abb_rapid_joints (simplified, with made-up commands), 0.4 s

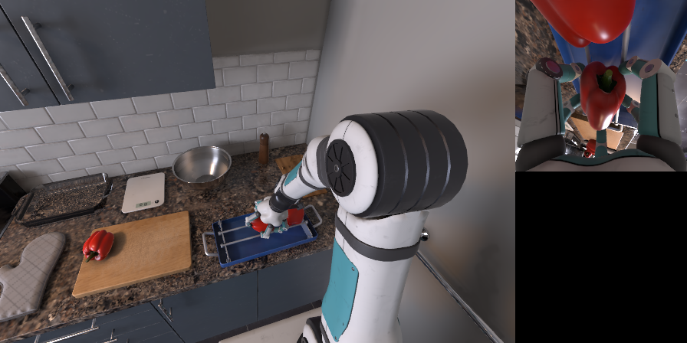R joints 7 10 135 35 23 -163, 495 4 989, 29 19 -94, -57 82 -1, 76, tips 0 -49 146, 50 -14 146, 23 31 146, -29 42 146, -37 -12 146. Torso joints 723. Base. Head -16 41. Camera 23 164 1677, 72 -21 -66, -28 -96 0
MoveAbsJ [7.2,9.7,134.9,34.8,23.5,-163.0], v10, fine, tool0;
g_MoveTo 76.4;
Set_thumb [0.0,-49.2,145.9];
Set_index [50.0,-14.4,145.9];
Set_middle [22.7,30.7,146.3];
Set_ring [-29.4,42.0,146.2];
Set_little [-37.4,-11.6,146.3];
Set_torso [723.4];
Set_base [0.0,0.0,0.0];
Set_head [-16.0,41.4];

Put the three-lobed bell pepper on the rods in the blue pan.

MoveAbsJ [8.4,3.6,135.7,29.5,28.3,-158.2], v100, fine, tool0;
g_MoveTo 80.5;
Set_thumb [0.0,-52.3,146.0];
Set_index [52.7,-16.1,146.1];
Set_middle [24.4,33.5,146.2];
Set_ring [-30.8,44.9,146.3];
Set_little [-40.8,-12.4,146.3];
Set_base [-0.1,0.2,0.0];
